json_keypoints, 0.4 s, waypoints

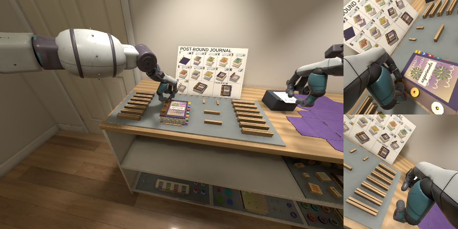R 741 -351 173, 0 0 -100, 100 0 0, 16, tips 24 33 133, 26 84 136, 9 54 93. L 843 147 60, -3 4 -100, -83 55 5, 4, tips 24 -41 133, 27 -74 136, 9 -56 78. Base. Camera 265 16 416, 78 15 -61, 18 -98 0
{"right": {"points": [741.0, -350.9, 293.0, 723.2, -351.2, 172.9, 759.1, -351.3, 173.0], "thumb": [24.1, 32.9, 133.4], "index": [25.7, 84.0, 135.7], "middle": [8.7, 54.4, 92.8]}, "left": {"points": [847.0, 142.5, 179.6, 833.5, 153.9, 60.4, 853.2, 141.0, 59.2], "thumb": [23.7, -41.0, 133.0], "index": [26.6, -73.9, 136.0], "middle": [8.7, -56.1, 78.2]}, "base": [0.0, 0.0, 0.000]}

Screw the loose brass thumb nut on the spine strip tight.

{"right": {"points": [741.9, -351.0, 292.4, 723.0, -351.3, 172.5, 760.0, -351.5, 172.3], "thumb": [23.8, 32.0, 133.2], "index": [25.7, 84.0, 135.6], "middle": [8.7, 54.5, 92.9]}, "left": {"points": [844.9, 140.4, 179.9, 839.7, 154.8, 60.5, 847.6, 136.4, 59.6], "thumb": [24.5, -47.4, 130.8], "index": [28.0, -67.6, 132.6], "middle": [8.8, -56.2, 78.1]}, "base": [0.1, -0.1, 0.000]}
